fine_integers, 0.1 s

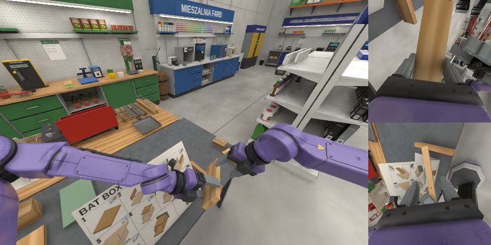R 410 -153 273, 25 41 -88, -38 -79 -48, 55. L 356 -87 231, 14 -81 -56, 11 -55 83, 69. Base. Head 0 35. Camera 138 -1 671, 82 0 -58, 0 -100 0
40961,-15329,27313,-25864,6027,-2058,5540,35585,-8732,23096,21621,2027,854,6945,0,0,0,27,6161

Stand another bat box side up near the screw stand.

41680,-13945,24599,-25818,6061,-1896,5540,35636,-8655,23145,21599,2011,876,5938,1,-1,2,27,6161
